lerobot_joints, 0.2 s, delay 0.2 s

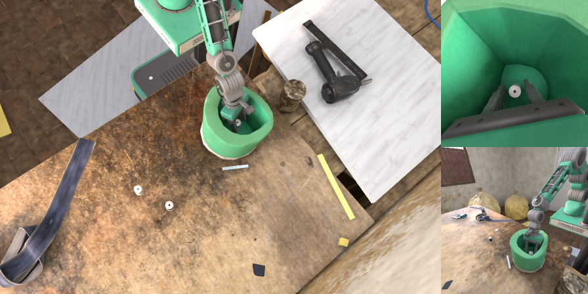R joints -75 26 20 95 -10 24 150, 142 521 66, -9 26 -96, 94 34 0, 48. Torso joints 536. Camera 605 836 1323, -26 -21 -94, -79 61 8
{"j1.pos": -75.2, "j2.pos": 26.4, "j3.pos": 20.4, "j4.pos": 95.1, "j5.pos": -9.9, "j6.pos": 24.5, "j7.pos": 150.4, "grip.pos": 43, "t1.pos": 536.2}

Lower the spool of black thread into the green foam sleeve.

{"j1.pos": -74.7, "j2.pos": 19.1, "j3.pos": 17.4, "j4.pos": 97.2, "j5.pos": -10.8, "j6.pos": 32.6, "j7.pos": 151.7, "grip.pos": 43, "t1.pos": 536.2}
